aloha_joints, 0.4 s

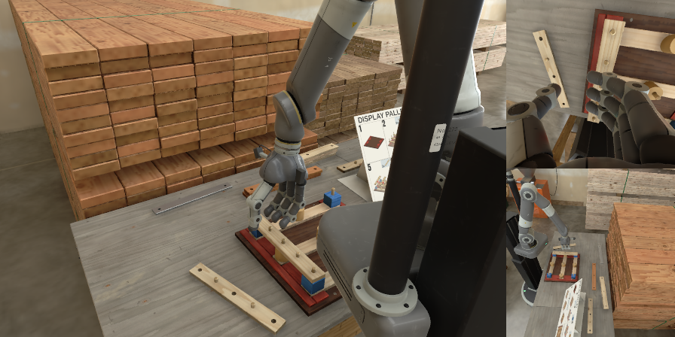R joints -36 12 -6 142 15 31 69, 326 205 153, -5 14 -99, 40 -90 -15, 44, tips 0 -65 176, 30 2 172, 0 2 172, -30 2 172. Torso joints 855. Base. Camera -392 428 701, 85 -20 -48, -23 -97 0
[-0.631, 0.207, -0.101, 2.479, 0.256, 0.536, 1.196, 0.29, 0.000, -0.065, 0.176, 0.030, 0.002, 0.172, 0.000, 0.002, 0.172, -0.030, 0.002, 0.172, 0.855, 0.000, 0.000, 0.000]

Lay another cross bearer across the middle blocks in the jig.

[-0.800, 0.287, 0.017, 2.444, 0.268, 0.468, 1.319, 0.29, 0.000, -0.065, 0.176, 0.030, 0.002, 0.172, 0.000, 0.003, 0.172, -0.030, 0.002, 0.172, 0.855, 0.000, 0.000, 0.000]
